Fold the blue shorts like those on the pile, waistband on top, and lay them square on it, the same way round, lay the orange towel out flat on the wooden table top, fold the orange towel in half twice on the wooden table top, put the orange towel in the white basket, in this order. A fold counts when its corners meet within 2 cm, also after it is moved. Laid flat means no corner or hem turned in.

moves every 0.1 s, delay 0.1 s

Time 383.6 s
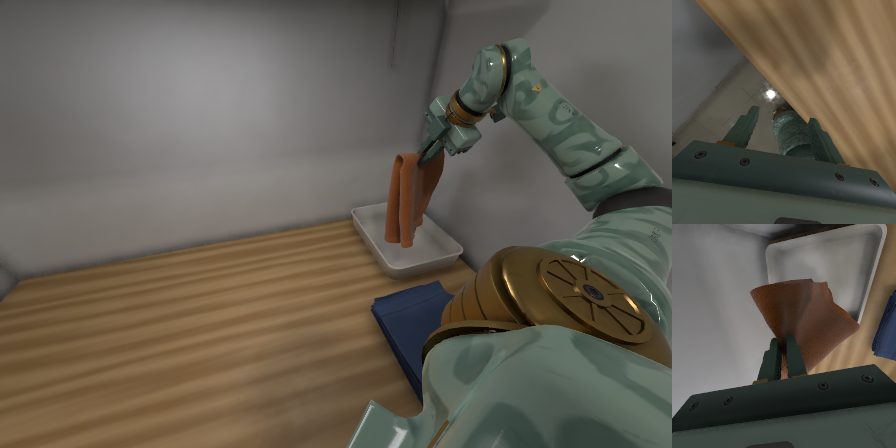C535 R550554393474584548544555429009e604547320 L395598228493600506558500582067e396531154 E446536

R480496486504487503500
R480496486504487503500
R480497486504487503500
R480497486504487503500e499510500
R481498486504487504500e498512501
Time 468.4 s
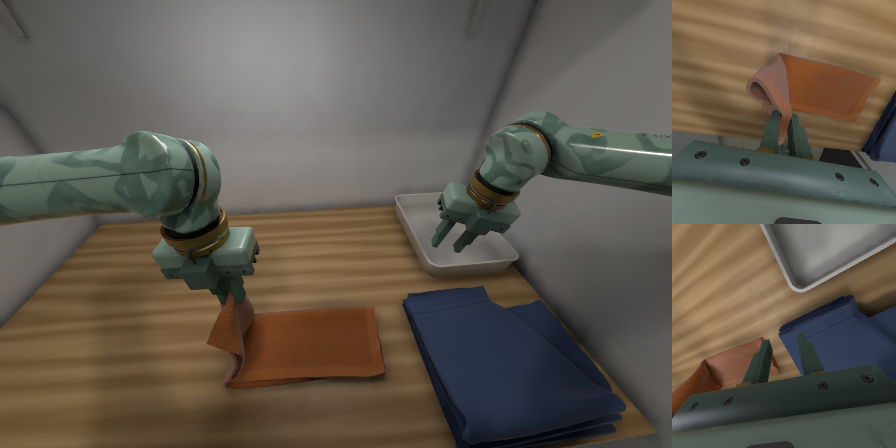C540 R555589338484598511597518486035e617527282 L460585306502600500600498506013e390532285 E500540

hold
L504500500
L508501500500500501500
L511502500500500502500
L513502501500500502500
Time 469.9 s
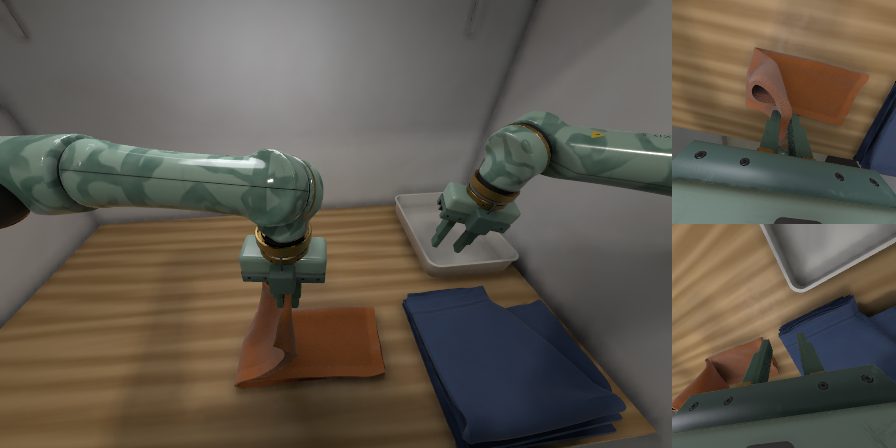C540 R555589338484598511597518486035e617527282 L482591308490600499599510506013e414529299 E500540

L520510501500500503500e525506508
L521512501500500502500e524509507
L520513501500500502500e525509506
L519514501500500503500e525508505
L518515501500500503500e525510504
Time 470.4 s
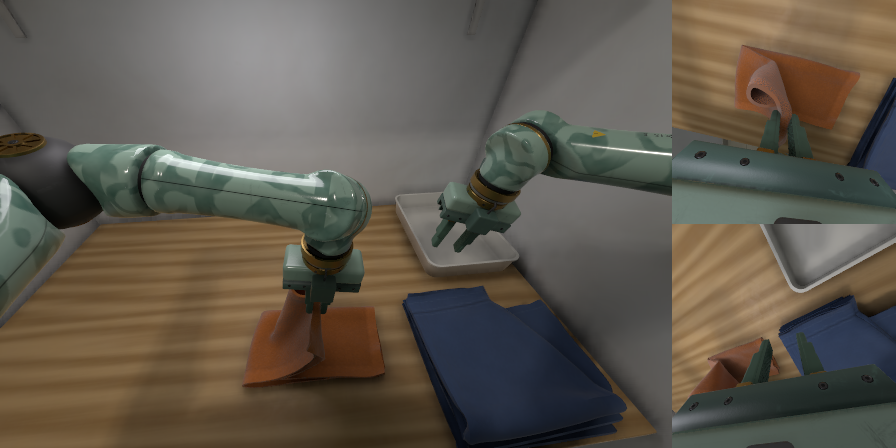C540 R555589338484598511597518486035e617527282 L492597309485599499599515506013e429532303 E500540

L517516501500500503500
L516516501501500502500
L515517500501500502500
L514516500500500502500
L513516501500500502500
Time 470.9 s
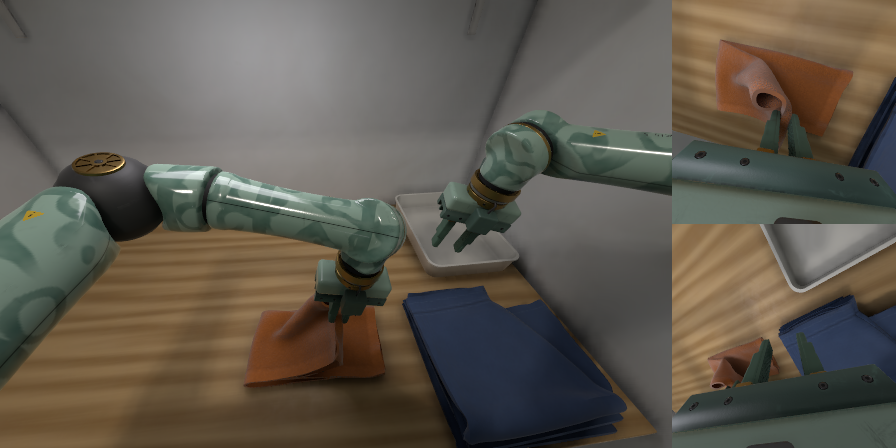C540 R555589338484598511597518486035e617527282 L502607310479598499598521506013e442537305 E500540

L511516501500500502500
L510515500500500502500
L510514500
L509513500501500501500
L507513500500500502500
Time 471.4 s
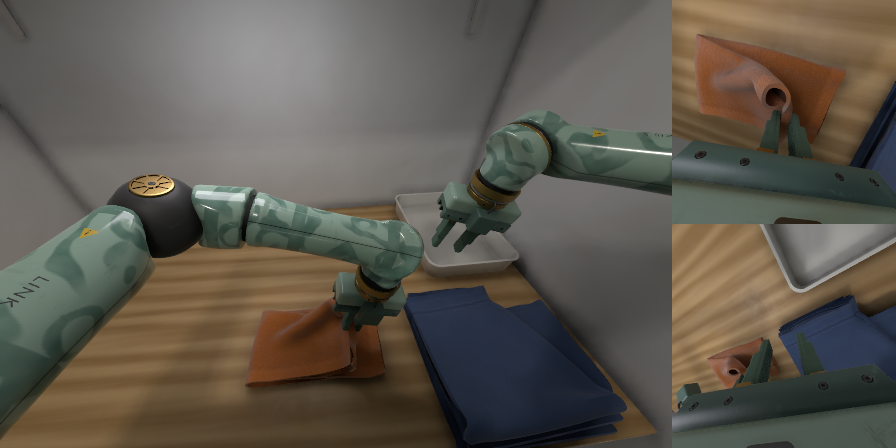C540 R555589338484598511597518486035e617527282 L508615311475597498597525506013e451543304 E500540

L507511500
L506509500500500501500
L505508499
hold
hold
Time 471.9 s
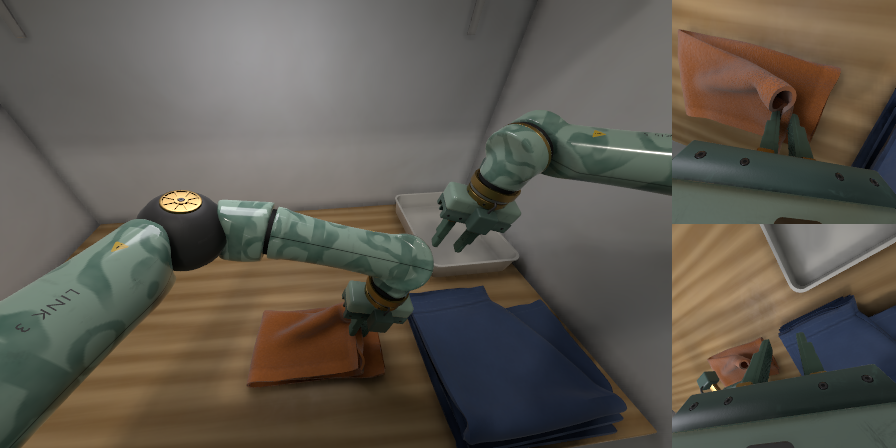C540 R555589338484598511597518486035e617527282 L511621311473596498596527506013e457547303 E500540

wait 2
L500500500
hold
L501500500
L502501500
L503502500
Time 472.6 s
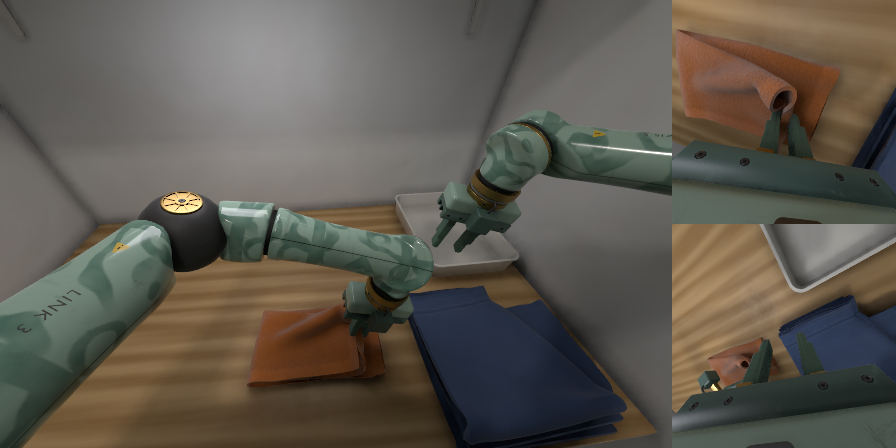C540 R555589338484598511597518486035e617527282 L511621311473596498596527506013e457548303 E500540

L504502500
L504503500
L505504501
L505504501
L505505500501501499500
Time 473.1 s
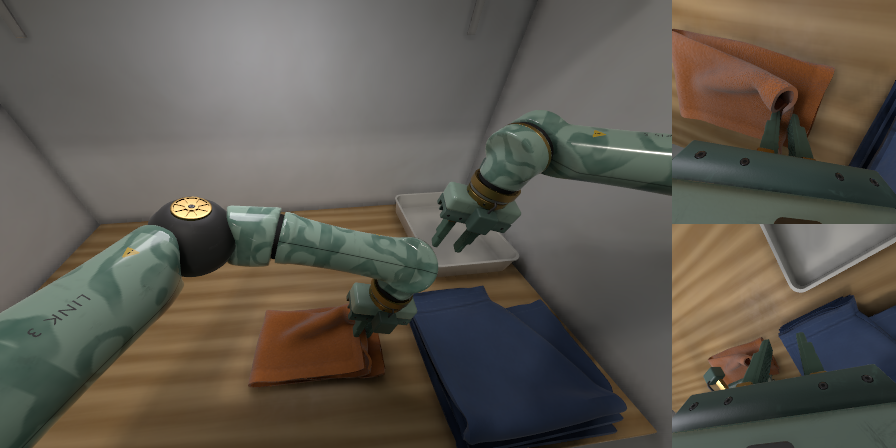C540 R555589338484598511597518486035e617527282 L513623311473596498596527506013e460549302 E500540

L504506500
L503505501500500499500
L503505501
L503505500
L502504500
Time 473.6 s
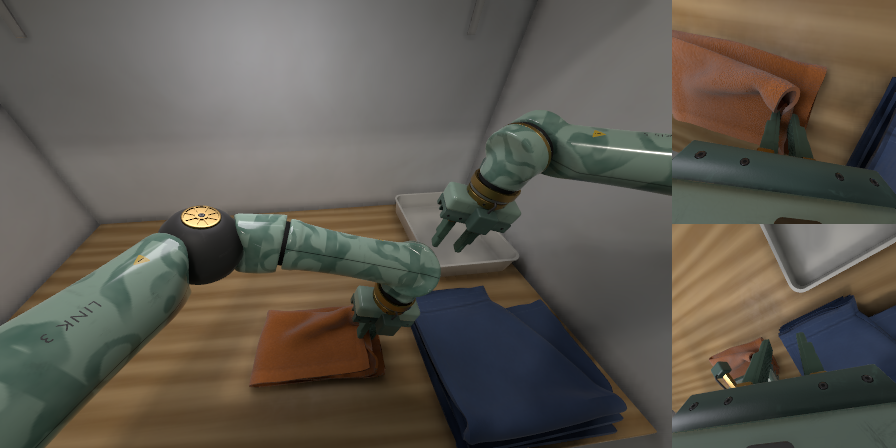C540 R555589338484598511597518486035e617527282 L515626312474597498596526506013e462552302 E500540

L502503500
hold
hold
L501500499500500499510
hold
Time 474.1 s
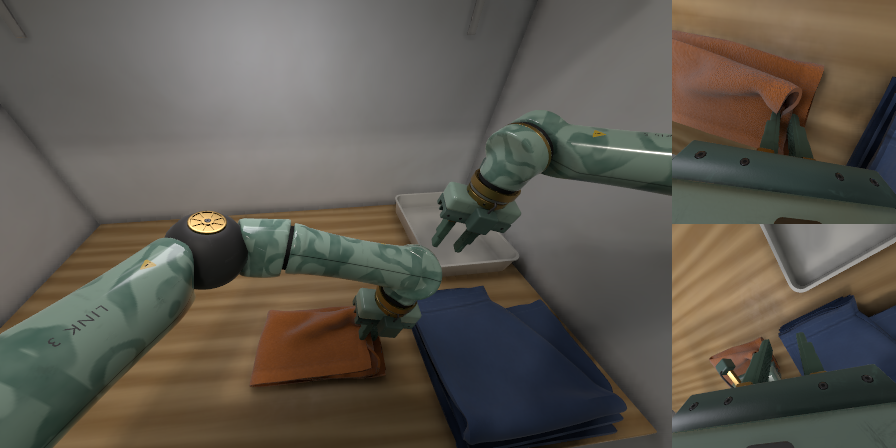C540 R555589338484598511597518486035e617527282 L516628312474597498596526506013e462553301 E500540

L502499500500500500500
L504497500500500500508
L504497500
L504497500500500500505
L503495500
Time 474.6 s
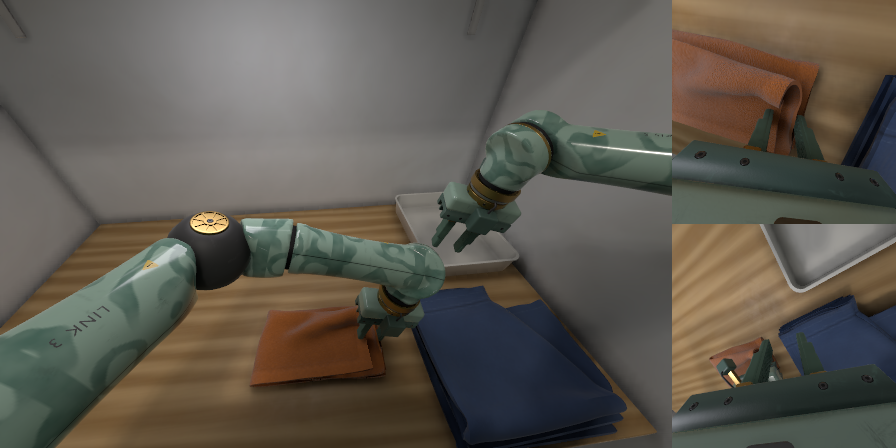C540 R555589338484598511597518486035e617527282 L518627312475597498597526506031e463553301 E500540

L503494500500500500504
L502493499
L502492499e501498500
L501490500e500497500
L500490499e499495501
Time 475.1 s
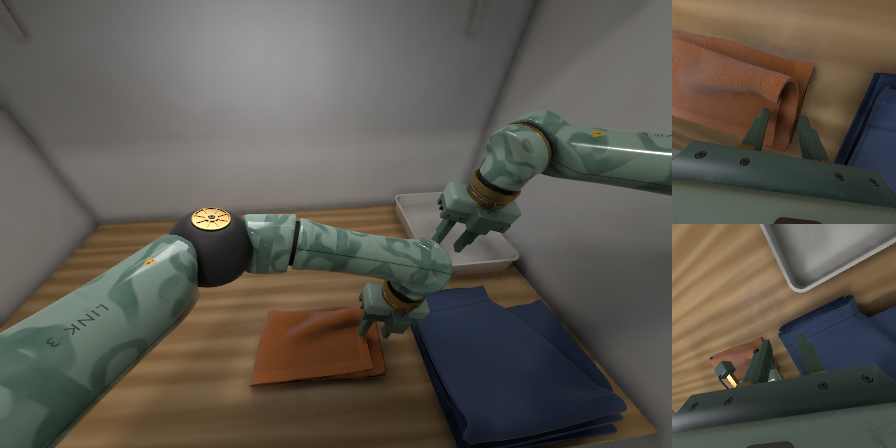C540 R555589338484598511597518486035e617527282 L519624312474597498597526505040e465551301 E500540

L499492498
L499495496
L499495494
L498495493500500500497
L498496493500500499500
